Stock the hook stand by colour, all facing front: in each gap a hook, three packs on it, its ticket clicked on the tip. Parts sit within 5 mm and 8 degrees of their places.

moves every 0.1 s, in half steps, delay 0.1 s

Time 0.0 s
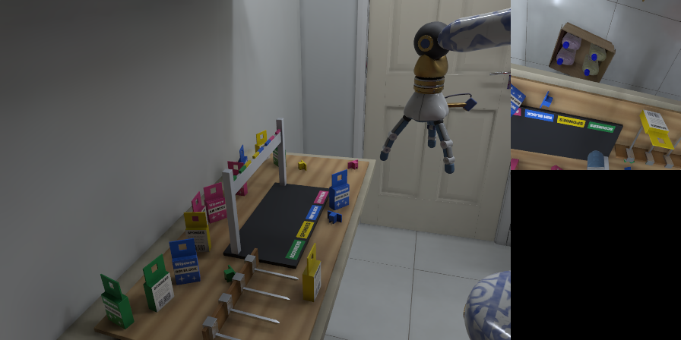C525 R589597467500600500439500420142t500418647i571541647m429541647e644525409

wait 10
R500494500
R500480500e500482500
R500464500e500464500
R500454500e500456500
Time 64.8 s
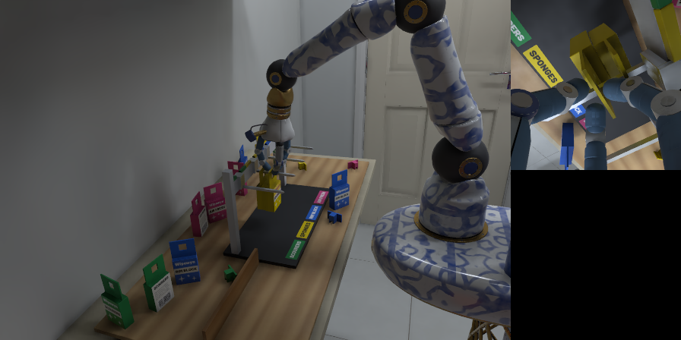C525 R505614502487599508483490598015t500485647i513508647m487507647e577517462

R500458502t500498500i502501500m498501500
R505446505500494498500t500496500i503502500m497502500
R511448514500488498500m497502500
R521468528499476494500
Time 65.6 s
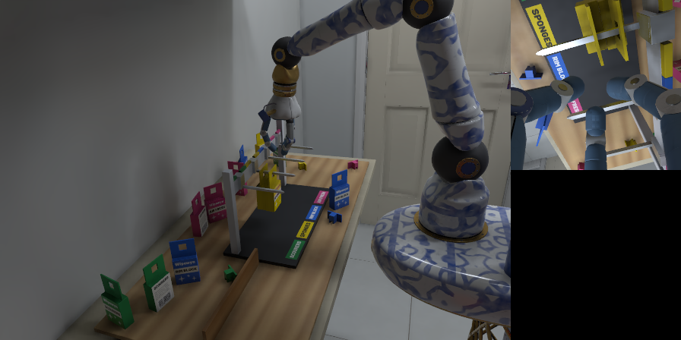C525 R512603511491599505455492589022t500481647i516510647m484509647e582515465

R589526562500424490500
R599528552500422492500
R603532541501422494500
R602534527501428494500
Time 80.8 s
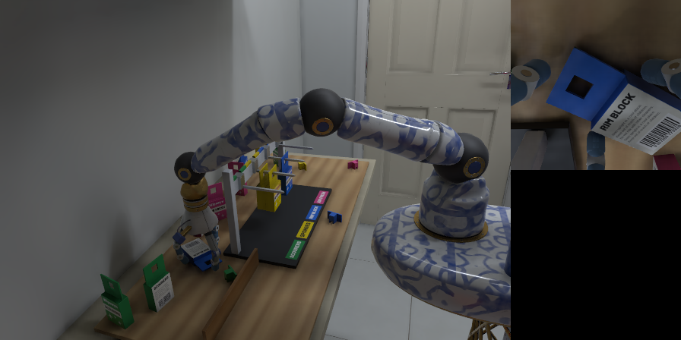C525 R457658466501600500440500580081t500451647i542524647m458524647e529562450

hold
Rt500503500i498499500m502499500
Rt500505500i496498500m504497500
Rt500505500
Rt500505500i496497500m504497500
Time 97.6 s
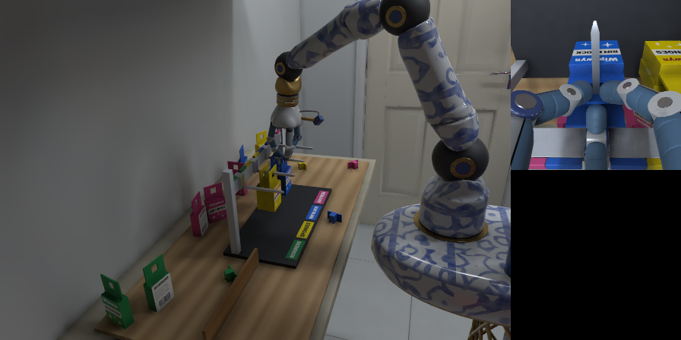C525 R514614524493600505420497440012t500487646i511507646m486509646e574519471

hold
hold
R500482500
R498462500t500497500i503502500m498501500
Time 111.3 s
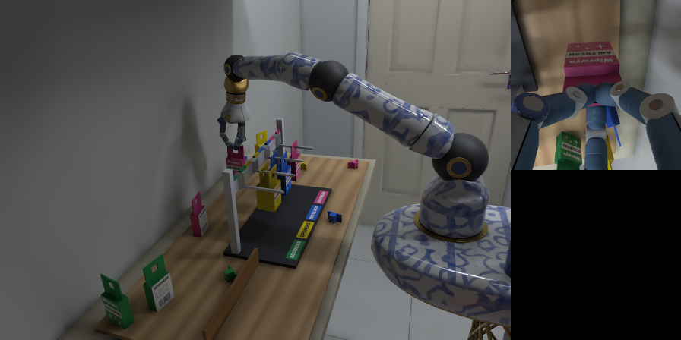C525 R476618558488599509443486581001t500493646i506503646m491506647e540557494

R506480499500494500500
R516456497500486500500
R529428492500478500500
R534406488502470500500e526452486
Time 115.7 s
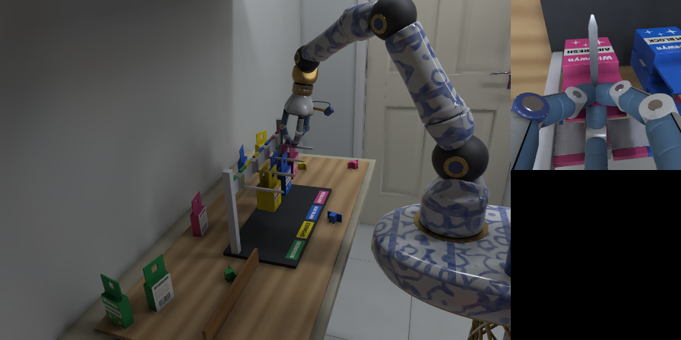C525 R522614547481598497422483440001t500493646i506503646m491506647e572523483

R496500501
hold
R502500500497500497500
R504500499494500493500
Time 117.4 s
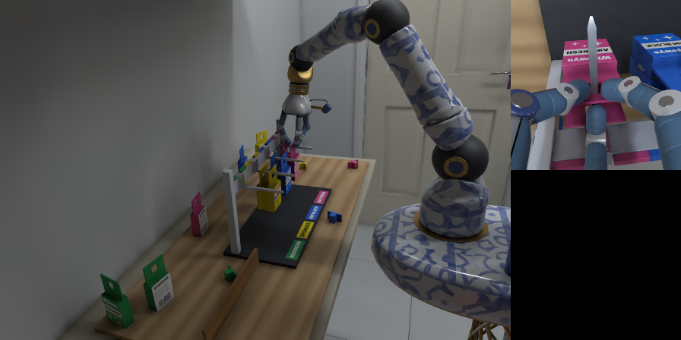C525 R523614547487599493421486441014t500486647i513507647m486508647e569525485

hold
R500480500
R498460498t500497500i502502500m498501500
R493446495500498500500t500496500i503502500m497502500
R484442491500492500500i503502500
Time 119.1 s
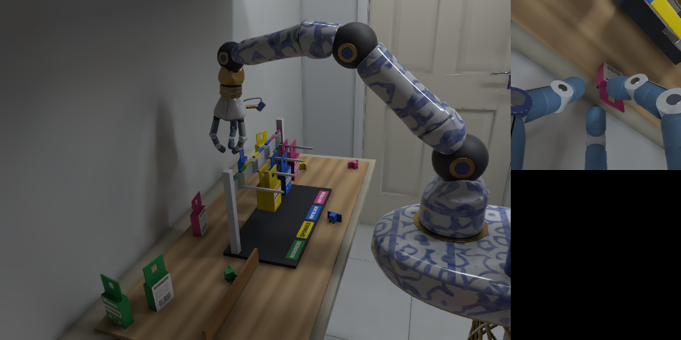C525 R472606520488599500487499401022t500481647i516509647m484509647e550537478

R417540447509458502500
R428536454509464502500
R448526467506472501500
R467516479504482501500
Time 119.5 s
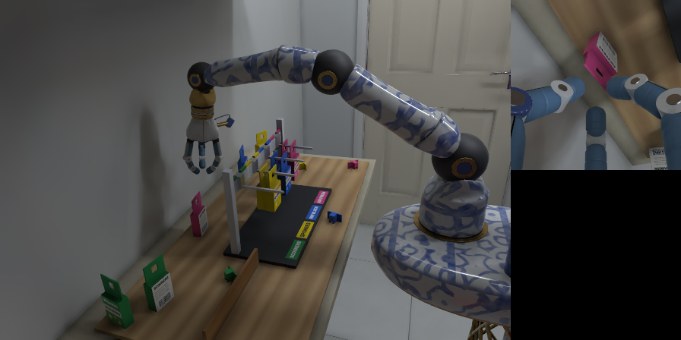C525 R454615508487599503519506402022t500481647i516509647m484509647e538550476

R483508489
R495502497500498502500
hold
hold
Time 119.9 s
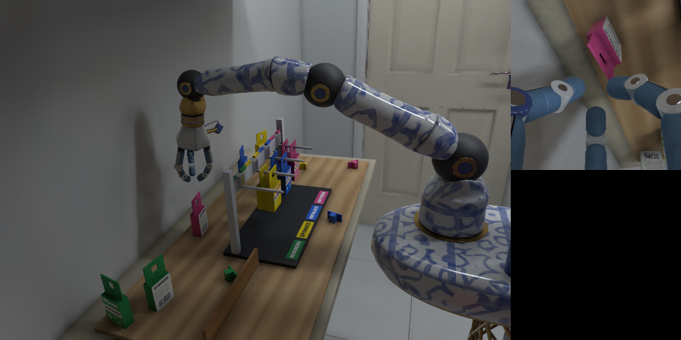C525 R449617505487599504527508404022t500481647i516509647m484509647e534555476

R498516500500500498500
R496536501499500496500
R494554501497500497500
R497562503t500503500i498499500m502499500
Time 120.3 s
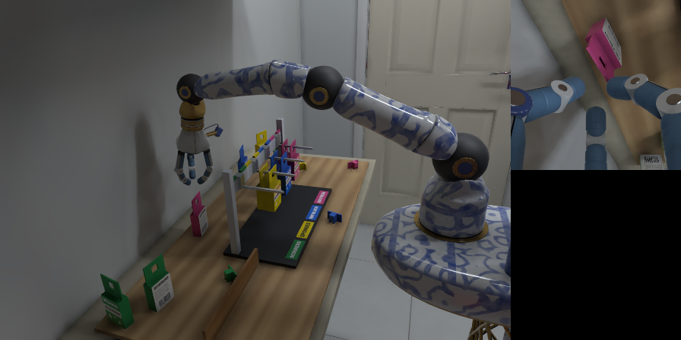C525 R449621505488599504527507404022t500481647i516509647m484509647e533557476

R497554503500500498500t500505500i496498500m504498500
R496538501t500505500
R498520500t500505500i496497500m504497500
Rt500505500i496497500m504497500
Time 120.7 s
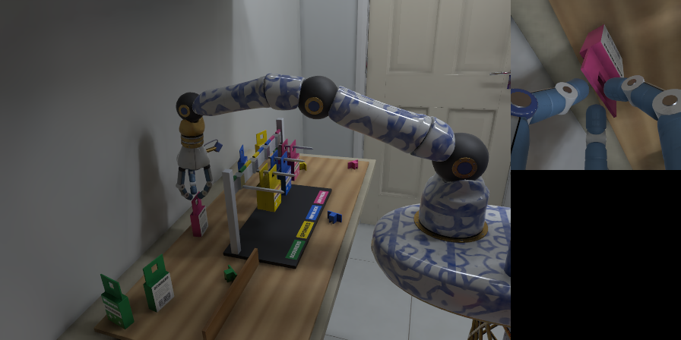C525 R448632506490599503528506404015t500485647i514508647m486508647e531562477

Rt500505500i496497500m504497500
Rt500505500i495498500m505498500
Rt500505500i499500500m505498500
R500498500t500500499m505497499
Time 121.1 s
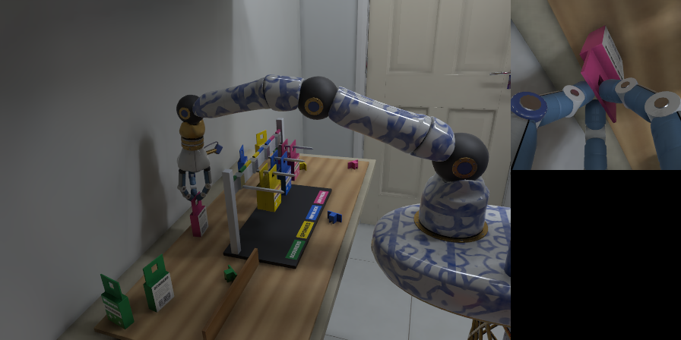C525 R448633506490599503528506404005t500491647i510506647m490505647e531562477

R502484500t500502499i496497498m503499499
R504466499t500505497i491495496m506497496
R506446499500500502500t500509496i487493493m510495493
R506438499501500504500t500510495i487493492m511494492
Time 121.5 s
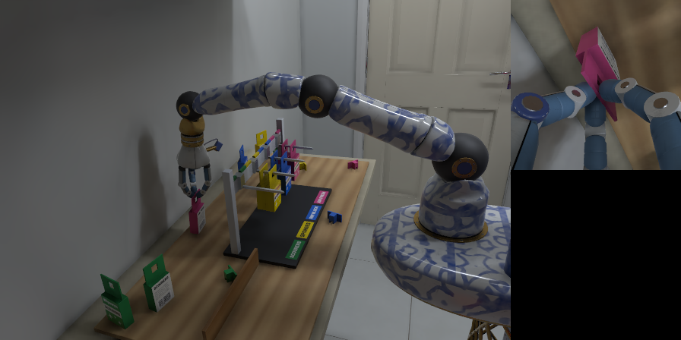C525 R449630506490599503528506404002t500492647i510506647m493504647e532561477

R506446499m511495493
R506460499
R502480500t500508496
hold
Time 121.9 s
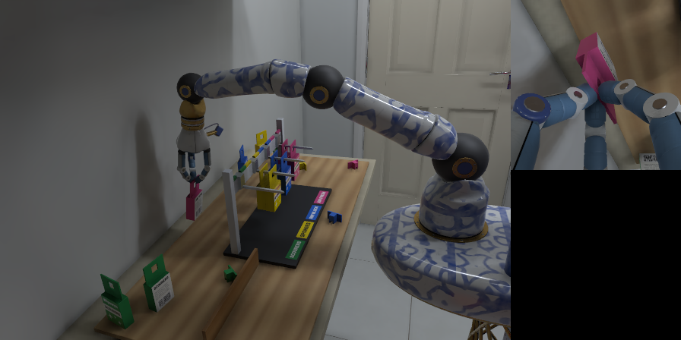C525 R450618505488599503527507404000t500493646i509506647m494503646e534556477

hold
R511482506498510500500
R525460513496522501500
R542436522492538502500
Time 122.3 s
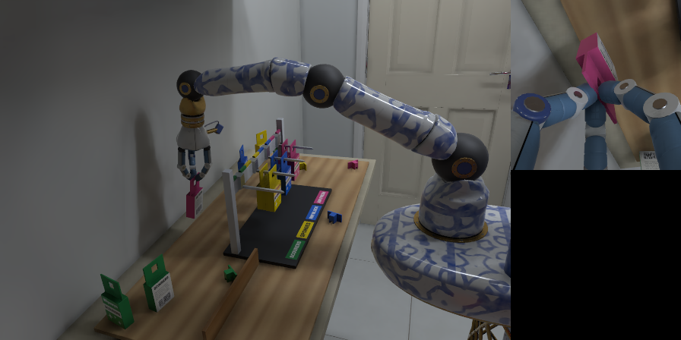C525 R450616506488599503525506403001t500493646i509506647m494503646e535554477

R551418528490550500500
R562404531488558501500
R569400534488564501500
R577400534487568499500
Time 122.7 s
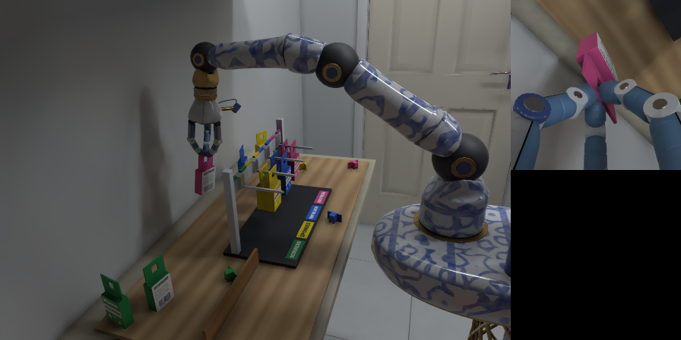C525 R461600511487599501490500401001t500493646i509506647m494503646e543543478

R581404531487570499500e548452494
R590414529487572497500
R600428525489574496500
R610450523489578496500
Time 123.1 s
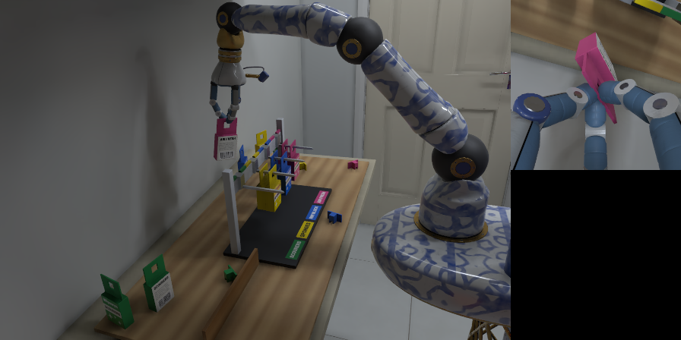C525 R479579518487599498441491420001t500493646i509506647m494503646e555531476

R617472519489578494500
R620494516490578494500
R620512515490580492500
R619528511492580492500
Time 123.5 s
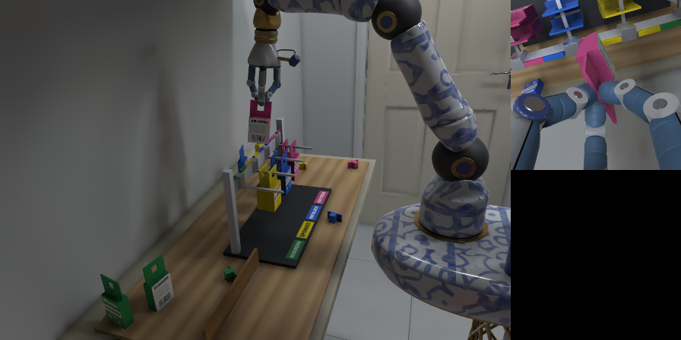C525 R504573522488599498407488466000t500493646i509506647m494503646e573520471

R615540511494578491500
R607550511494578491500
R595556514494578491500
R582562517496578491500i489492494m511494493
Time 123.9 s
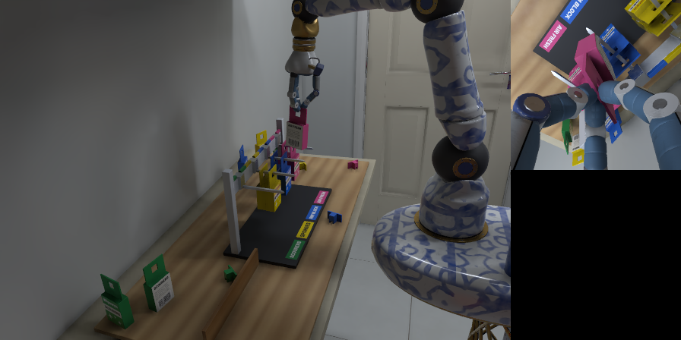C525 R528581524491600498404492525000t500493646i509506647m494503646e590514467

R570568519496578491500
R549574526496578493500m510495494
R526576535499576494500
R507576541499572496500
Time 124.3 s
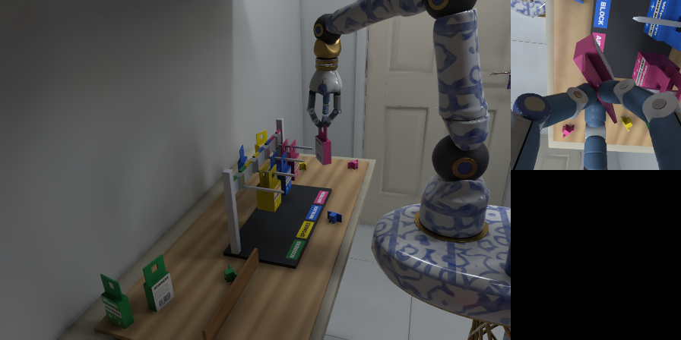C525 R544596529496600498434498575001t500493646i509505647m494503646e593513467

R495572540500566498500
R489554533500550498500
R489536523500532500500e454516512
R494518511500516500500
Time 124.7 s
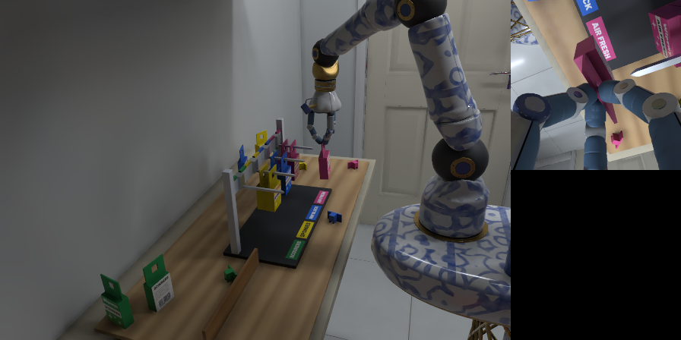C525 R544611537498600499476501597001t500493646i509505647m494503646e581517472

hold
R500498500502500502500
hold
hold
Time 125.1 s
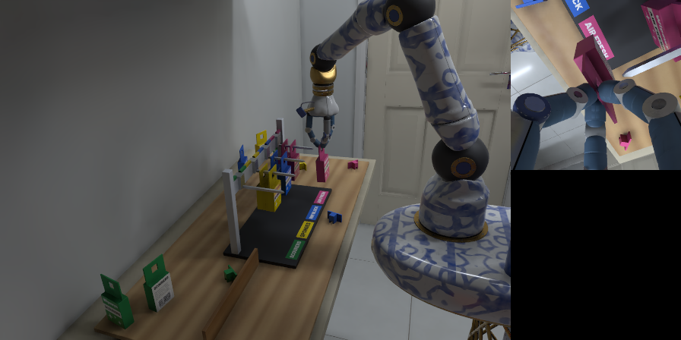C525 R543614538498600499483500599001t500493646i509505647m494503646e577518472

R486498503501498506500
R471498508502498510500
R458498513502500508500
R449498519
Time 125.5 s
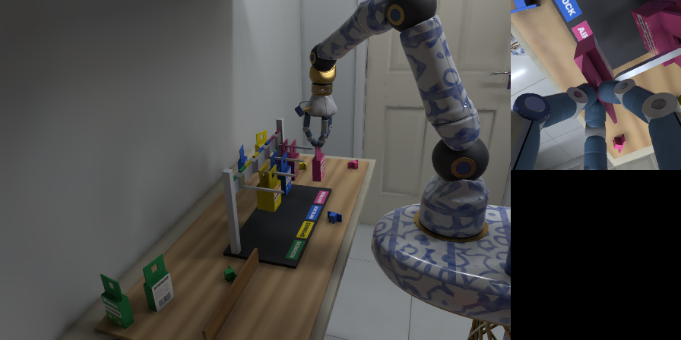C525 R540613539494600500482499598001t500493646i509505647m494503646e577518473

R453502519
R466504514t500506497i491495495m508496496
R483502506t500502499i497498499m503499499
Rt500499500i501500500m499500500
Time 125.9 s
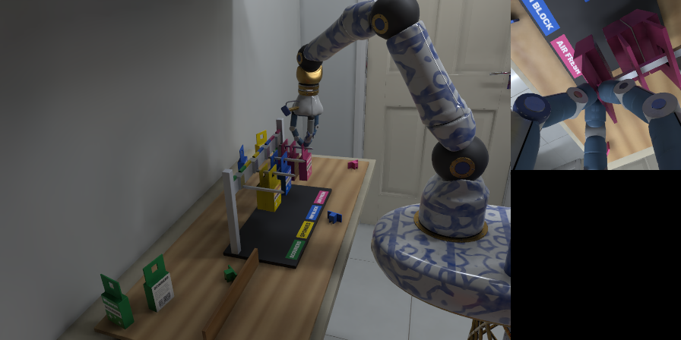C525 R530614543493600500483498598001t500493646i509505647m493503646e570522476

Rt500499500i501500500m499501500
Rt500498499i501501499m498501499
Rt500498499i502501499m498501499
Rt500494500i504502499m496503500
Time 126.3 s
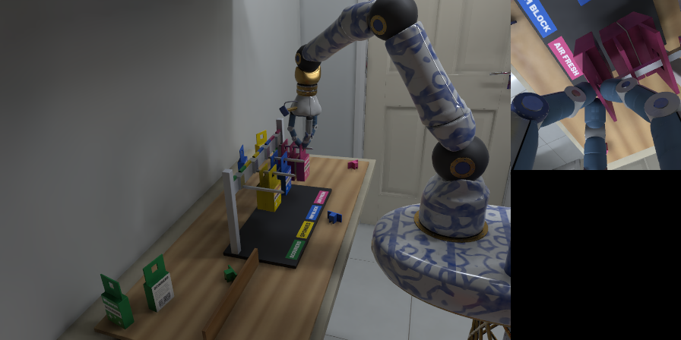C525 R530614543492600501483498598005t500491646i511507648m492504646e570522476

Ri503501500
Ri501501500
hold
Rm499501500
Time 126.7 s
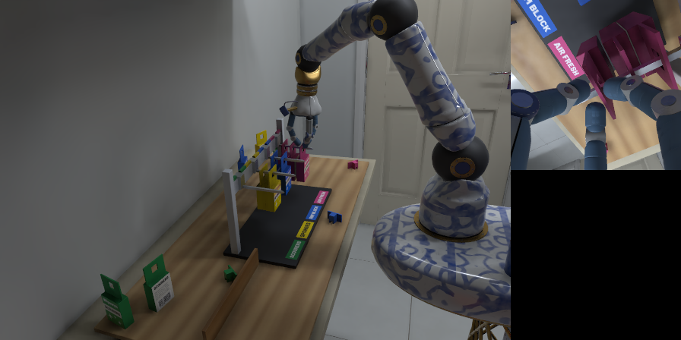C525 R530614543492600501483498598013t500486646i514508647m488507646e570522476

Ri499499499
hold
hold
hold
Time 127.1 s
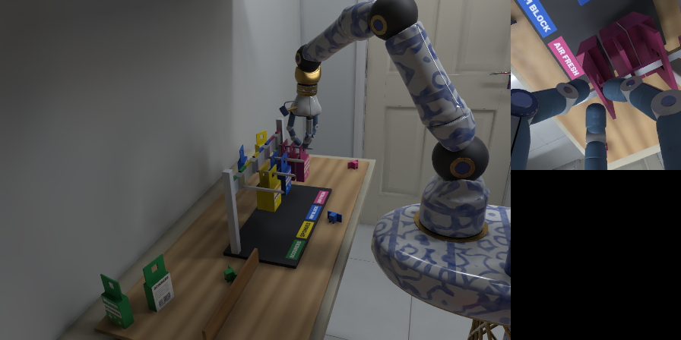C525 R530614543492600501483498598014t500485646i513508646m487507646e570522476

hold
hold
hold
hold
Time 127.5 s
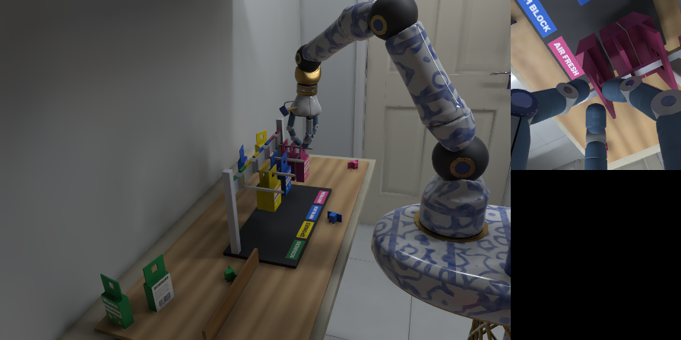C525 R530614543492600501483498598014t500485646i513507646m487507646e570522476

hold
hold
hold
hold
